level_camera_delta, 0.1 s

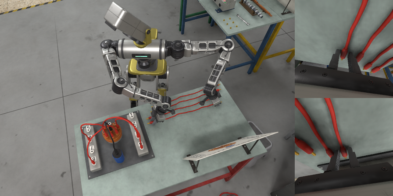R -47 1257 657, -41 90 -12, 28 0 -96, 24. L 390 1257 786, 41 91 12, -28 0 96, 24. Base. Camera 1275, -6 83 56, 100 7 0

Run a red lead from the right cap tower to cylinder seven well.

R500500500500500500500 L500501500500500500500 B500500500
